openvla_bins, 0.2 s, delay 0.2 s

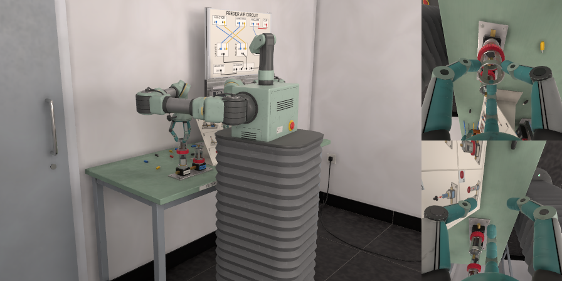R 108 -43 2148, 0 97 23, 40 21 -89, 53, tips 0 -34 147, 30 17 147, -30 17 146. L -137 -7 1943, 0 97 23, -99 -3 10, 35, tips 0 25 146, 23 -13 146, -22 -13 146. Base. Camera 632, 0 -97 -23

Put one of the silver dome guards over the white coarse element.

128 128 128 128 128 128 95 128 128 128 128 128 128 128 128 128 128 143 132 128 128 128 36 128 128 128 128 128 128 128 128 128 128 128 128
